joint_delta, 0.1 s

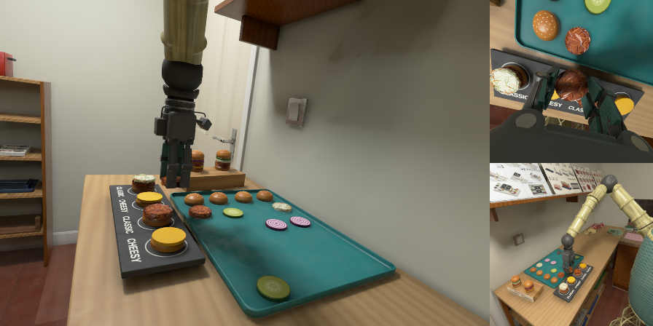R joints 135 10 41 116 -53 -44 73, 607 30 109, 1 0 -100, -6 -100 0, 52. Torso joints 672. Base. Camera 415 -539 285, 54 81 -21, 84 -53 14

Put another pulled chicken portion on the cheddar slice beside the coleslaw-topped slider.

R510473518521510516535498 B500500500
